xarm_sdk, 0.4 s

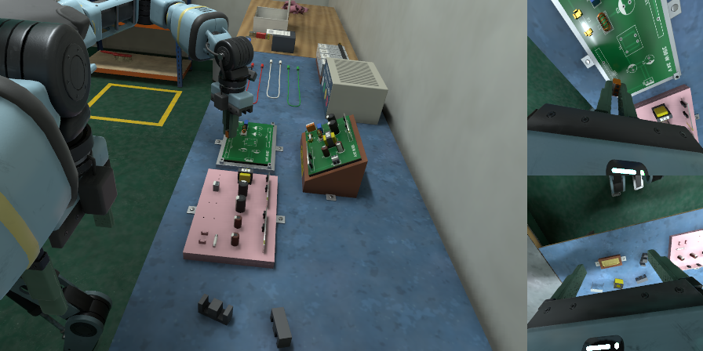R 317 -181 221, 0 0 -100, 0 100 0, 110. L 412 418 53, 0 0 -100, 73 -68 0, 12. Base. Camera 499 -446 545, 2 81 -59, 99 5 9
right.set_servo_cartesian([317.3, -180.9, 221.1, 180.0, 0.0, 180.0])
right.set_gripper_position(850)
left.set_servo_cartesian([411.9, 417.5, 53.1, -179.9, 0.3, 47.3])
left.set_gripper_position(93)
base.move(0.0, 0.0, 0.0)

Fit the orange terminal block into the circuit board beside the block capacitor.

right.set_servo_cartesian([317.4, -180.9, 220.9, 180.0, 0.0, 180.0])
left.set_servo_cartesian([417.4, 519.4, 51.5, -179.9, -0.2, 15.5])
left.set_gripper_position(65)
base.move(-0.1, 0.2, 0.0)
